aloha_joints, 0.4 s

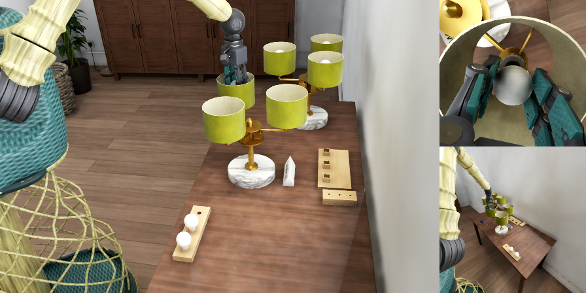R joints 138 -14 -4 96 19 -44 156, 791 -138 319, 0 0 -100, -28 96 0, 42. Torso joints 688. Base. Camera 144 -1369 937, 35 77 -53, 89 -46 -7
[2.416, -0.243, -0.075, 1.668, 0.331, -0.772, 2.725, 0.37, 0.688, 0.000, 0.000, 0.000]

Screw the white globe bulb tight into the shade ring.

[2.416, -0.241, -0.073, 1.669, 0.329, -0.771, 2.718, 0.51, 0.688, 0.000, 0.000, 0.000]
